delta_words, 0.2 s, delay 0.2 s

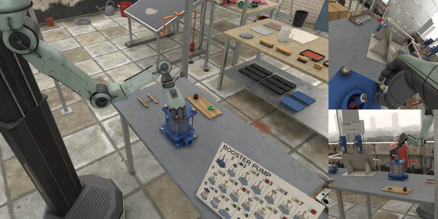R 69 837 919, 0 100 0, 41 0 -91, 30, tips 19 31 148, 31 81 150, 8 81 149, -13 48 80. Base. Camera 1049, 0 65 76, 100 0 0

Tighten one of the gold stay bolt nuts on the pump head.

R left 1 away 1 ccw 28 open 1t500500500i501501500m500500500r500500500
